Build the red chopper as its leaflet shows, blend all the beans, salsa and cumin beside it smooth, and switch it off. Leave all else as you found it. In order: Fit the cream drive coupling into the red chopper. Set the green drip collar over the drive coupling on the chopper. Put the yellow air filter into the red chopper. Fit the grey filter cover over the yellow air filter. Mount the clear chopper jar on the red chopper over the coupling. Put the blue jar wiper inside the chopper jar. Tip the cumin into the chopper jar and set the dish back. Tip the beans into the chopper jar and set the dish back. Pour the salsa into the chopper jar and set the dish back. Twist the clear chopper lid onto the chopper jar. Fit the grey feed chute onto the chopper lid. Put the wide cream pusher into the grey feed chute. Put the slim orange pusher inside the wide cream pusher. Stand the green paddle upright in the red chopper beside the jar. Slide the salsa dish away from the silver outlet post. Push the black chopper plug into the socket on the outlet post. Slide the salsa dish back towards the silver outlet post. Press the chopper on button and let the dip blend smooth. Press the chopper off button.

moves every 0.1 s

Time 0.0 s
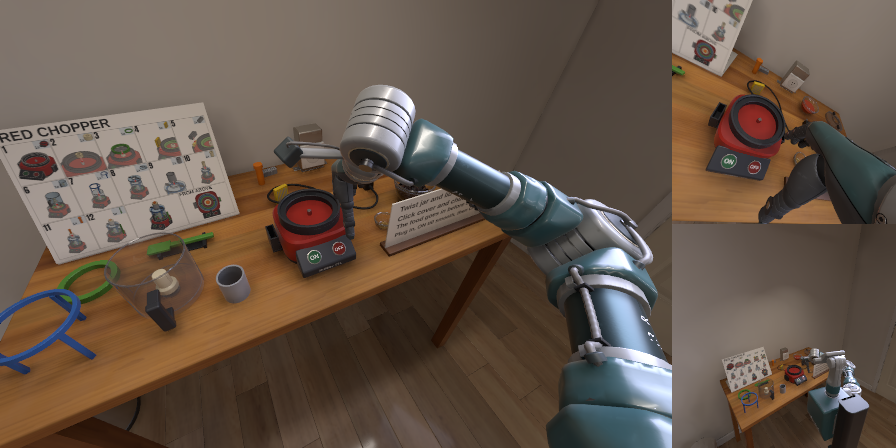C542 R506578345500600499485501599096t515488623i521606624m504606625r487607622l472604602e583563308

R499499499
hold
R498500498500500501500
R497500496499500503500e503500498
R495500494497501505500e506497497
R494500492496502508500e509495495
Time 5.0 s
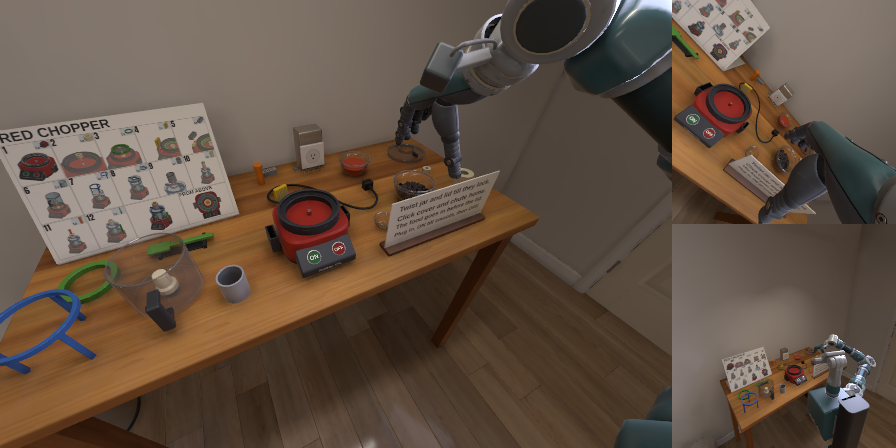C542 R538547343513598513454495589096t515488623i521606624m504606625r487607622l472604602e607543287

R505502492492510510500
R504501494493508508500
R503501495495507506500
R502500496497505504500e504499494
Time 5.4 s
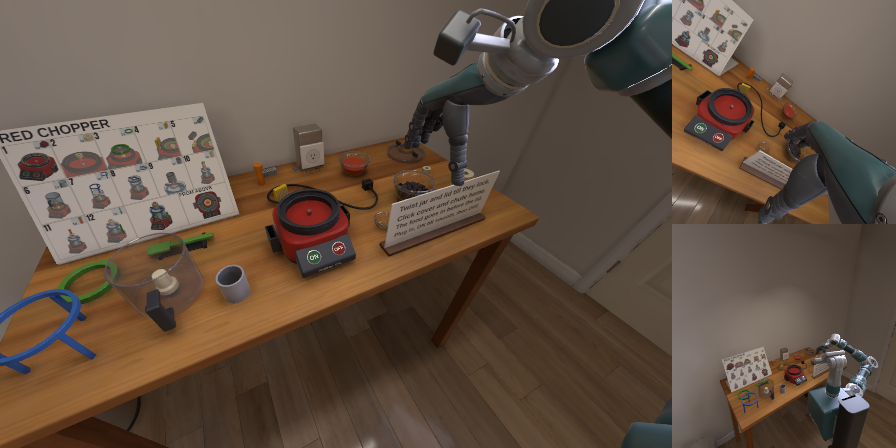C542 R539548340502600502466499594096t515488623i521606624m504606625r487607622l472604602e609543285

R500500497498503502500
R499499498
hold
hold
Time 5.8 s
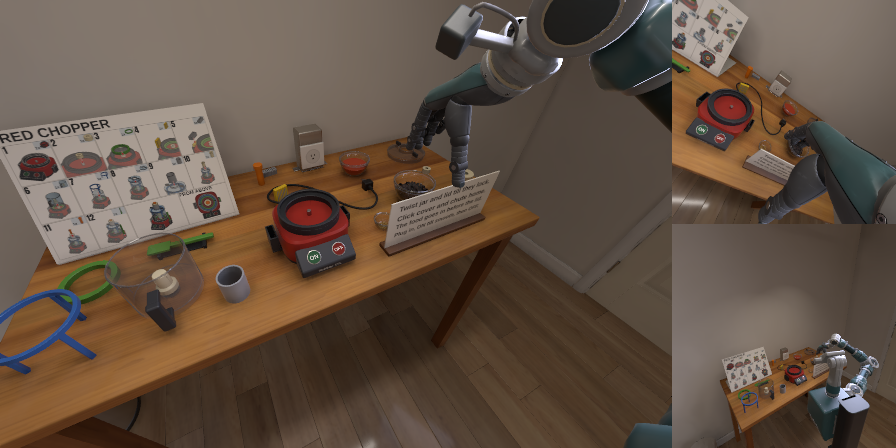C542 R540548340500600500469500595096t515488623i521606624m504606625r487607622l472604602e609543284

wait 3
R498499498
R498499497
hold
hold
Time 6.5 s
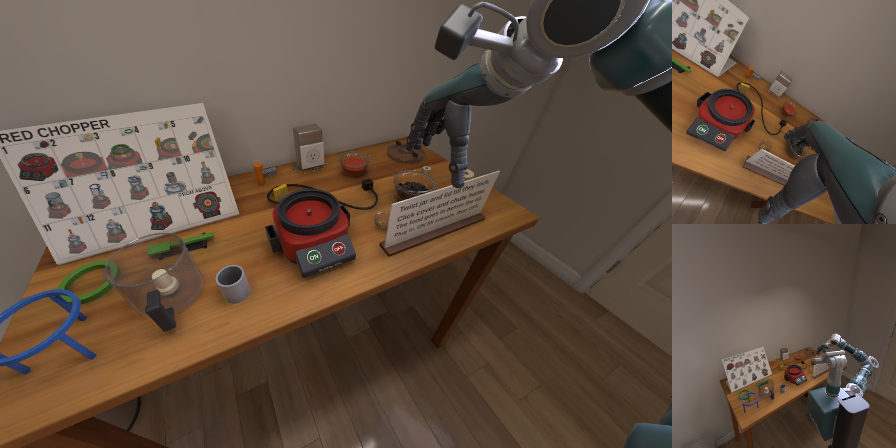C542 R539548339500600500468500595096t515488623i521606624m504606625r487607622l472604602e609543284

hold
hold
B502496502
B505491504
B508483507
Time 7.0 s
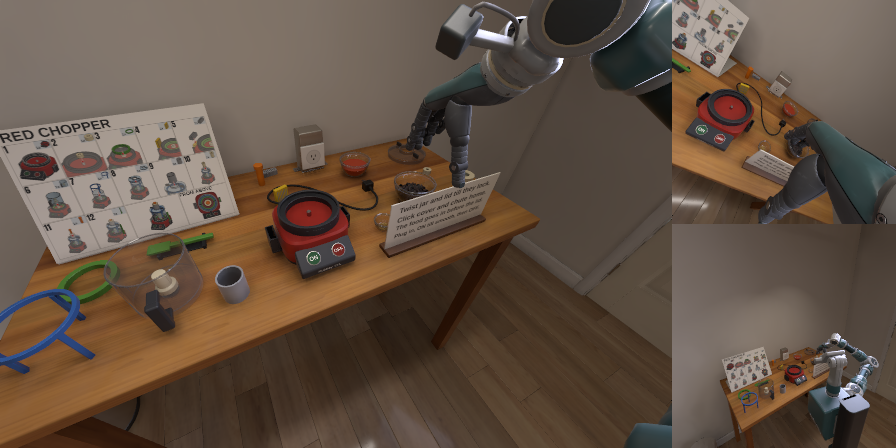C542 R540548339500600500468500595096t515488623i521606624m504606625r487607622l472604602e610543285

B511477510
B515471513
B518466515
B521460517
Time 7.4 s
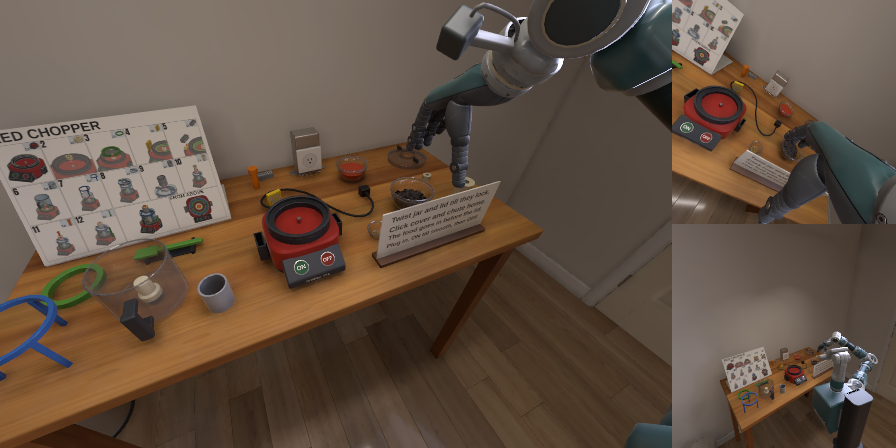C542 R541549344500600500468500595096t515488623i521606624m504606625r487607622l472604602e609544287

B522456519
B524452520
B526450521
B528448523
